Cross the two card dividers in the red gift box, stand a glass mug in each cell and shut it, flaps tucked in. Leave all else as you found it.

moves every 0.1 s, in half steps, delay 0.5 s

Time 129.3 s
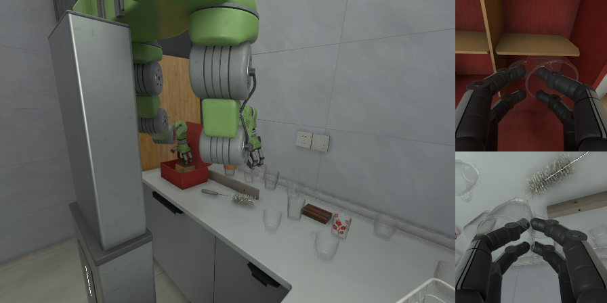C515 R538578490522597503449509586000t518492645i518507646m482505646r482491645e509538415 L433608580509597522427492568013t518515646i518485646m482486646r482515646e428543489

R578480417i498469482m498468479r498535476 L599498415496478498500m500499500
R578480417i498469482m498468479r498535476 L600500416498478497500
R578478417i498469482m498468479r498535476e513496484 L599502415498478497500e525518443
R577478415i498469482m498468479r498535476e524494471 L599500415498478497500
R577476415i498469482m498468479r498535476e524488471 L599500415498478497500e519508454
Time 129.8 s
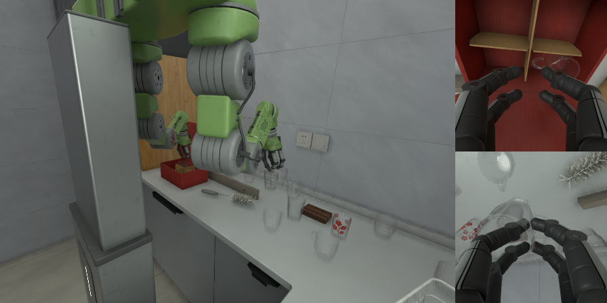C515 R558573469522597504449508586000t518492645i518507646m482505646r482491645e515541402 L439594565507597523421492561025t518521647i518480647m482480647r482520646e430546477

R576478417i498469482m498468479r498535476e525486473 L599500415498478497500e511508477
R576480417i498469482m498468479r498535476e515496487 L601502414496478498500e518500467
R572478422i498469482m498468479r498535476 L599502415498478497500
R563480430i498469482m498468479r498535476 L599502415498480497500
R551484444i498469482m498468479r498535476 L599500415498480497500
